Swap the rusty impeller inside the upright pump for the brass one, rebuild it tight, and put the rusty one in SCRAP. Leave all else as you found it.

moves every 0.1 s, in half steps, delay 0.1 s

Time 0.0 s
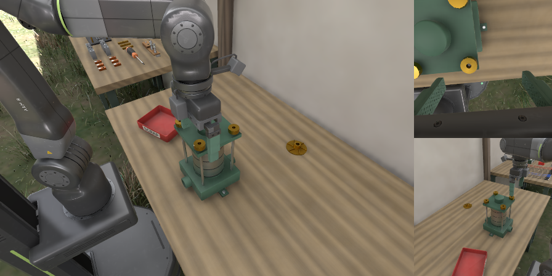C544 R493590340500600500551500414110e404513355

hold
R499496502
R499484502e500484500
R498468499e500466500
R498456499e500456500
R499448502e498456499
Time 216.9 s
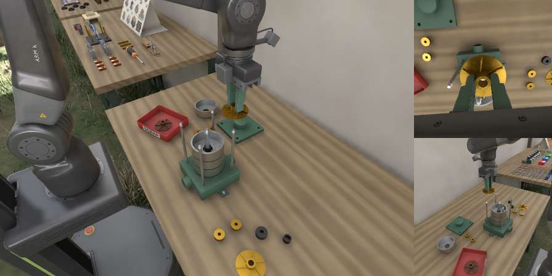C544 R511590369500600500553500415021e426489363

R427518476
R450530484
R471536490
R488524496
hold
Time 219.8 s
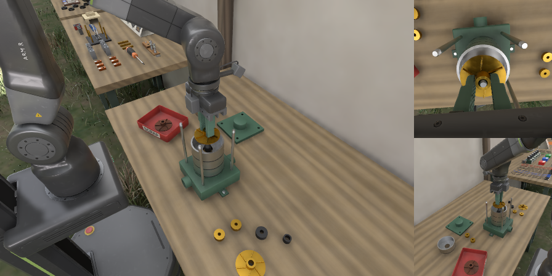C544 R497606364500600500552500415021e425489362

R498508499
R497510501
R497510501
R500508500
R500508500
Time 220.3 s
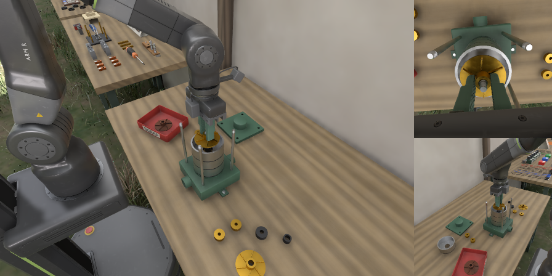C544 R497608364500600500552500415021e427489363

R500508500
R497508501
R497508501
R498510499
R498510499
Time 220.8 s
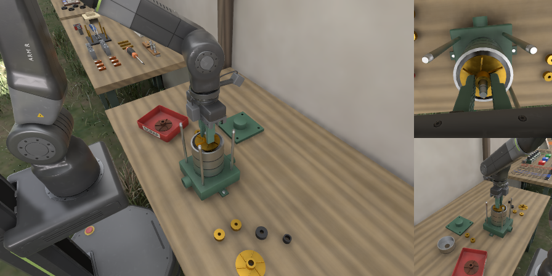C544 R497611364500600500552500415021e429490363

R498510499
R497508501
R497508501
R500508500
R500508500
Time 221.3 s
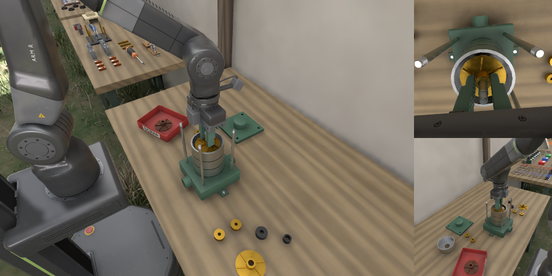C544 R497614364500600500552500415021e431491364

R498506499
hold
hold
hold
hold
R499500502500500500521
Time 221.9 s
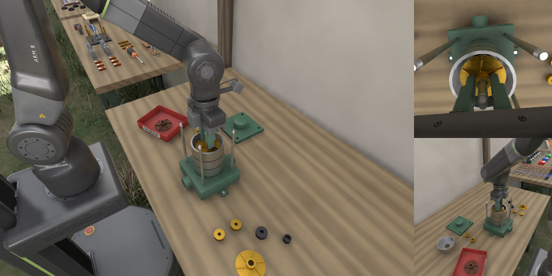C544 R497616364500600500552500415021e432491364

hold
hold
R498500499
hold
hold
R497486501
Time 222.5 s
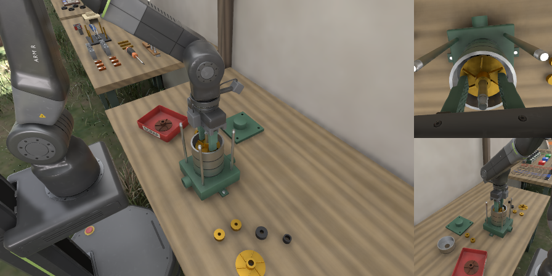C544 R497616364500600500552500415042e432491364

R497466501
R498444499
R498426499
R506422492
R517430480
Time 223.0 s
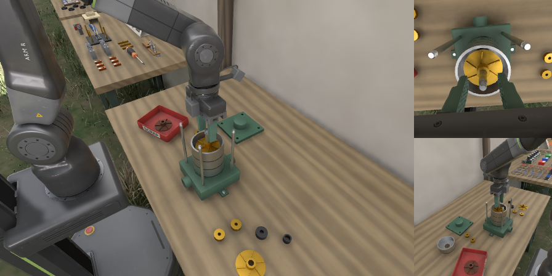C544 R497603363500600500552500415042e422488361

R532450464
R545472451
R556490439
R563500429
R568504424498500499497
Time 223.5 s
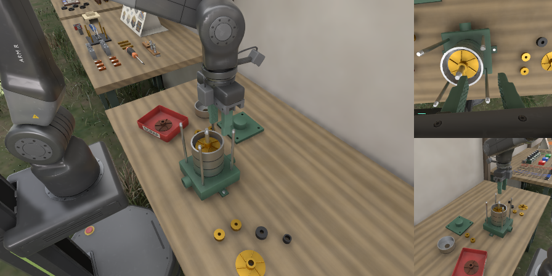C544 R507593353500600501553501415042e427489359

R569510425
R568516424
R568522424
R567530426
R563538429
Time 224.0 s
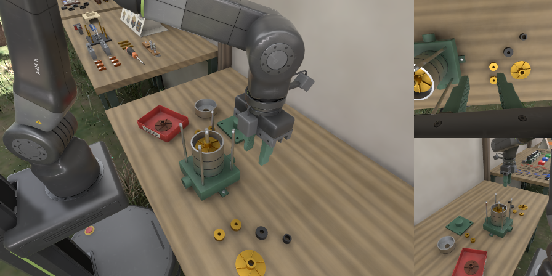C544 R528598331500600500553500415039e450499351

R559550433
R553562439
R545574451
R535584462
R523592473
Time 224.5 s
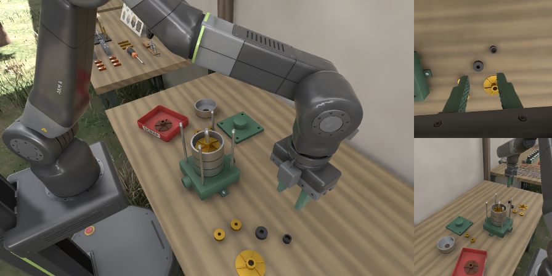C544 R543615314500600500553500415039e469513343

R513596484
R504586493
R499566497
R497540501
R497516501
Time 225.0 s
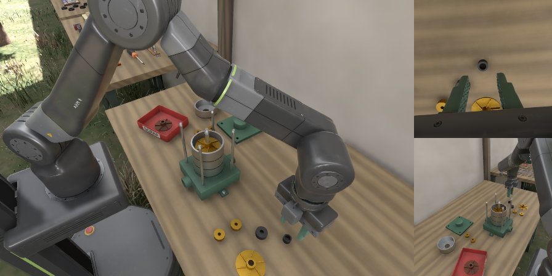C544 R546636311500600500553500415039e477522340

hold
hold
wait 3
R497496501
hold
hold
